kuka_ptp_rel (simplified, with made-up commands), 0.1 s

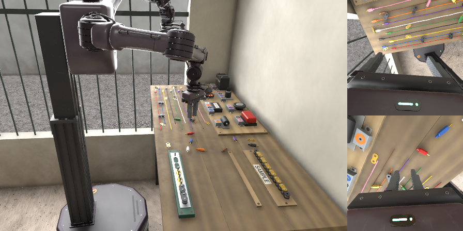R joints 87 29 -106 93 -73 -3 28, 474 -115 72, 0 0 -100, -81 -58 0, 28. L joints 148 55 -139 118 -78 27 -59, 418 292 289, 0 0 -100, -36 -93 0, 110. Torso joints 810. Base. Camera 158 -1169 596, 19 88 -44, 98 -20 2

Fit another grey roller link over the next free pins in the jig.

R: PTP_REL {A1 -0.32, A2 -3.53, A3 0.15, A4 -3.34, A5 -0.29, A6 0.85, A7 -1.39}
